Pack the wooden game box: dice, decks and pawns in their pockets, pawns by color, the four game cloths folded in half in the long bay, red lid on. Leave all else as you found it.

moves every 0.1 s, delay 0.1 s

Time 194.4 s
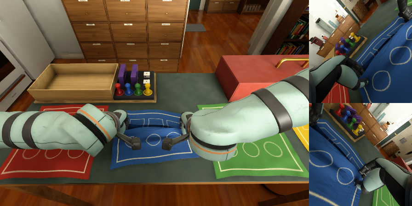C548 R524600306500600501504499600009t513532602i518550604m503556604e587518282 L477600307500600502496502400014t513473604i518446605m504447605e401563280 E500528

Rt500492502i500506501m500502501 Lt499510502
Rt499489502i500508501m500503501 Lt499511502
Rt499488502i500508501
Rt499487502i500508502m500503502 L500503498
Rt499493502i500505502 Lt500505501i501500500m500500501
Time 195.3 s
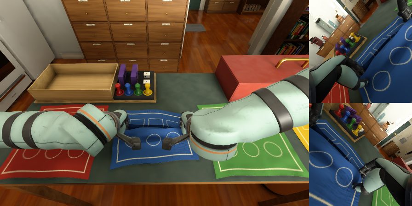C548 R524600306500600501504499600018t513525604i517555605m503556605e587518282 L477600307500600502496502400011t513471604i518450605m504447605e401563280 E500528

Rt502517495i500491497m501495498 Lt501489495i500507497m500506498
Rt502520493i500489497m501493498 Lt501487495i500509497m500507499
Rt503522489i499487494m500490497 L500502497t503480490i499514494m500509497
Rt503521489i499486494 Lt503479489i499515493m500508497
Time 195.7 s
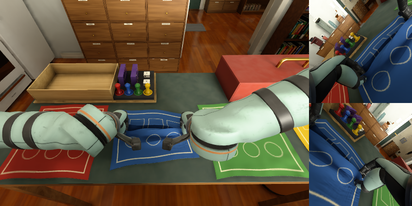C548 R524600305500600501504499600006t514535602i518550603m504555604e588518281 L477600307500600502496502400000t514464602i518453604m503451603e401563279 E500528

Rt503521489i499485494m500490497 Lt503478488i498517492m501507497
Lt502481490i497515493m501505498
R501502500t503521488i500483493m501490496 Lt501483492i496513495
Rt503522488 L501503499
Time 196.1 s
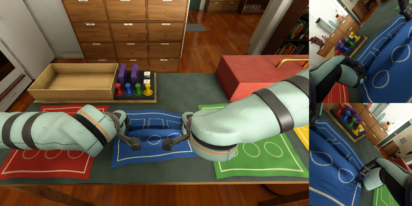C548 R524600305500600501503499600002t513537601i516550604m503552604e588518282 L477600307500600502497502400000t515462601i521453604m504455603e401564279 E500528

Rm501490496 Li497514494
L501503499t502479489i497516493m500506498
Rt502523487i498483492 Lt502477487i497518492m500507497
L500503499i498519491
